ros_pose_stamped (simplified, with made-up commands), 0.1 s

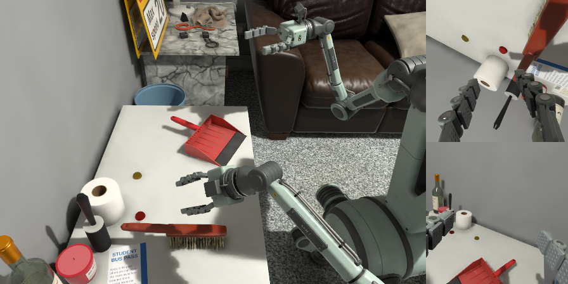R 457 -452 380, 98 17 -9, 17 -99 -3, 116. L 721 -64 169, 63 -43 -65, -7 80 -59, 56. Camera 744 424 782, -14 -74 -66, -98 18 0
right_pose: {position: {x: 0.4567, y: -0.4519, z: 0.3801}, orientation: {x: -0.738, y: -0.052, z: -0.670, w: 0.067}}
right_gripper: {position: 0.1160}
left_pose: {position: {x: 0.7214, y: -0.0643, z: 0.1690}, orientation: {x: -0.138, y: 0.898, z: -0.284, w: 0.306}}
left_gripper: {position: 0.0563}

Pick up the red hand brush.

right_pose: {position: {x: 0.4567, y: -0.4519, z: 0.3801}, orientation: {x: -0.737, y: -0.053, z: -0.670, w: 0.067}}
left_pose: {position: {x: 0.7355, y: -0.0648, z: 0.1600}, orientation: {x: -0.089, y: 0.911, z: -0.229, w: 0.332}}
